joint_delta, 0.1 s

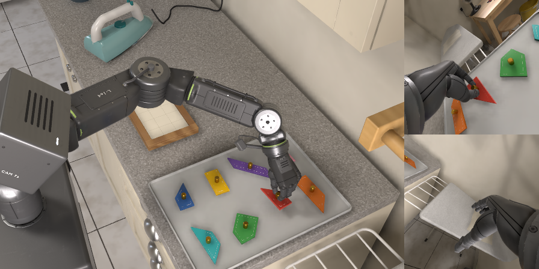R joints -4 112 16 121 91 -59 42, 461 -335 1184, 0 0 -100, 100 0 0, 81, tips 13 -10 103, 18 89 104, 3 90 105, -11 90 102, -24 88 86. L joints 85 29 -99 68 121 -54 -59, 591 77 973, 1 0 -100, -9 100 0, 2, tips 12 -29 104, 13 -50 105, 5 -37 59, -8 -34 52, -18 -33 47. Torso joints 778. Base. Camera 159 -494 1937, 25 63 -73, 93 -37 0

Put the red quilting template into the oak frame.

R500501501500501499500500 L565662448695422587703498t501494499i501506498m500500498r500500498l500500500 B500500500
